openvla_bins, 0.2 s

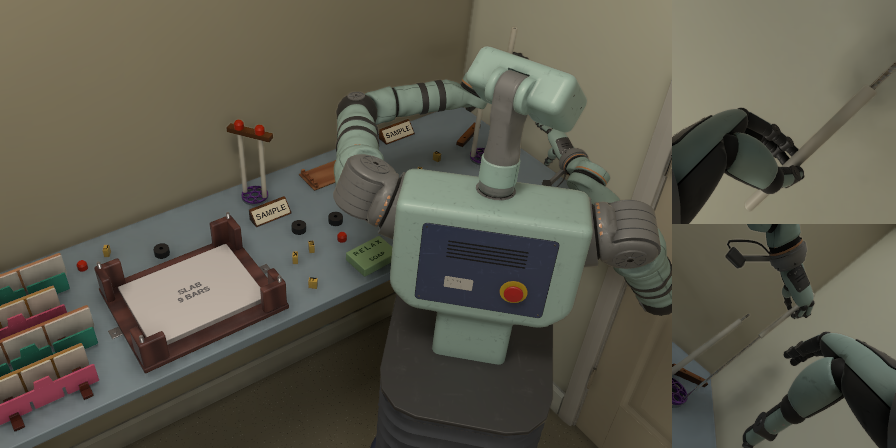R 507 -198 1840, -12 -5 99, -19 -98 -7, 81, tips 13 -10 103, 18 89 104, 3 90 105. L 431 -409 1861, 8 -67 74, -100 -5 7, 8, tips 13 -26 104, 20 -47 105, 5 -47 105. Base. Camera 1221, 0 -75 -66

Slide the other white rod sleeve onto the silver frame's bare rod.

128 128 128 128 128 128 255 128 128 128 128 128 128 128 128 128 127 138 136 128 128 128 0 128 128 128 128 128 128 128 128 128 128 128 128
